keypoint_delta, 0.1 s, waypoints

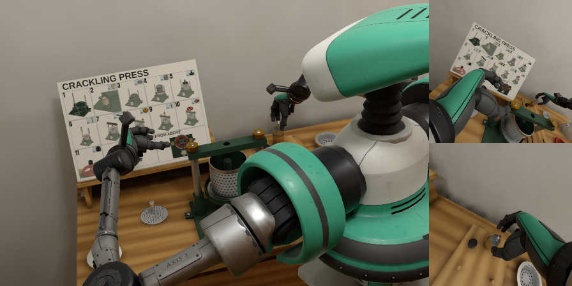R 158 873 1404, -17 98 -5, -23 1 97, 45, tips 15 18 124, 24 78 126, 6 78 125, -10 40 66, -22 39 59. L -196 656 1010, 67 42 61, 67 0 -74, 53, tips 14 -13 125, 23 -80 126, 6 -81 126, -10 -40 66, -21 -39 60. Base. Camera 977, -4 56 83, 100 7 0

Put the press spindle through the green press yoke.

R498523500503501496499501504t500499500i500500500m500500500r500500500l500500500 L500500499503499499496500505t500500500i500500500m500500500r500500500l500500500 B500500500
